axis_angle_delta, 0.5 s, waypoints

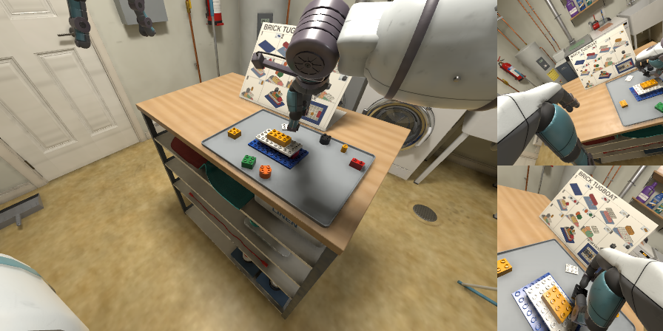R 724 147 81, -1 1 -100, 99 12 -1, 7, tips 24 39 133, 26 77 135, 9 55 79. L 536 496 300, 0 0 -100, -100 0 0, 119, tips 21 14 152, 30 -130 154, 6 -130 154. Camera 253 40 364, 64 35 -69, 48 -88 0

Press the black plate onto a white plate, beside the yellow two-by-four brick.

right position: -1.8 7.0 -0.6; rotation: -0.03 -0.02 -1.00 20.8; gripper: 0.0; thumb: 0.1 0.8 -0.3; index: 0.2 -0.7 -0.3; middle: 0.0 -0.1 0.1
left position: 0.0 0.0 0.0; rotation: -0.84 -0.54 -0.10 0.2
